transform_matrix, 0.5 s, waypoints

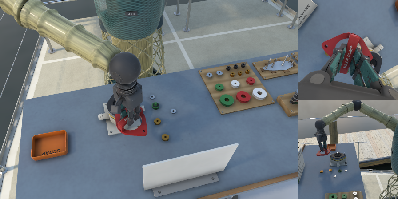R 815 -38 176, -1 -1 -100, -75 -66 1, 21. Base. Camera 1305 -16 879, -62 6 -78, 10 100 0
matrix: 0.662 -0.750 -0.013 0.815 -0.750 -0.662 -0.006 -0.038 -0.004 0.014 -1.000 0.176; gripper: 0.021
base: 0.000 0.000 0.000

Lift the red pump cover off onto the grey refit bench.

matrix: 0.796 -0.605 -0.005 0.856 -0.605 -0.796 -0.006 -0.025 0.000 0.007 -1.000 0.069; gripper: 0.000
